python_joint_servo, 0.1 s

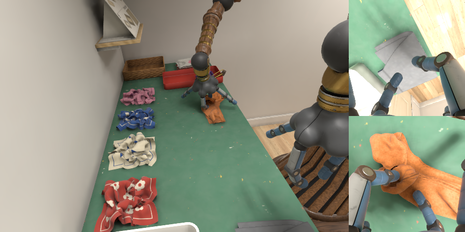R joints 31 69 -117 87 69 -86 4, 587 -204 35, -18 -35 -92, 43 81 -39, 46, tips 0 -33 178, 141 0 162, 0 33 178, -145 0 159. L joints 94 65 -93 113 66 -97 33, 502 555 238, 0 0 -100, -97 -24 0, 35, tips 0 27 179, 146 0 157, 0 -27 179, -146 0 158. Torso joints 479. Base. Camera 788 893 644, -1 -85 -52, -99 7 -10
right.servo_j([0.546, 1.199, -2.046, 1.512, 1.200, -1.506, 0.061])
right.gripper.move(0.046)
right.move_thumb(0.000, -0.033, 0.178)
right.move_index(0.141, 0.000, 0.162)
right.move_middle(0.000, 0.033, 0.178)
right.move_ring(-0.145, 0.000, 0.159)
left.servo_j([1.636, 1.138, -1.615, 1.976, 1.152, -1.696, 0.568])
left.gripper.move(0.035)
left.move_thumb(0.000, 0.027, 0.179)
left.move_index(0.146, 0.000, 0.157)
left.move_middle(0.000, -0.027, 0.179)
left.move_ring(-0.146, 0.000, 0.158)
torso.move(0.479)
base.move(0.000, 0.000, 0.000)

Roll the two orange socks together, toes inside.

right.servo_j([0.645, 1.189, -2.030, 1.589, 1.159, -1.414, 0.072])
right.gripper.move(0.045)
right.move_thumb(0.000, -0.032, 0.178)
right.move_index(0.145, 0.000, 0.159)
right.move_middle(0.000, 0.031, 0.177)
right.move_ring(-0.146, 0.000, 0.158)
left.servo_j([1.636, 1.138, -1.615, 1.977, 1.152, -1.697, 0.569])
left.move_index(0.146, 0.000, 0.158)
